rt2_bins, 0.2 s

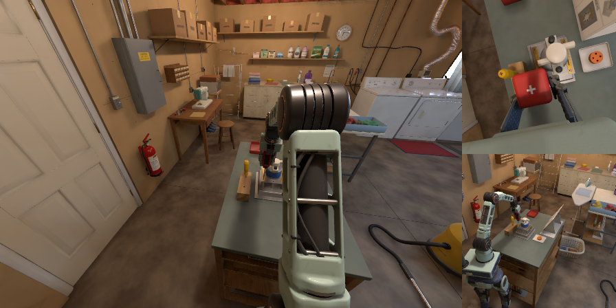R 642 -142 244, 32 -10 -94, -29 -96 0, 41. Base. Camera 6 125 741, 82 -10 -56, -12 -99 0

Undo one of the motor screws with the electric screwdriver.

0 128 128 126 128 128 128 196 128 128 128
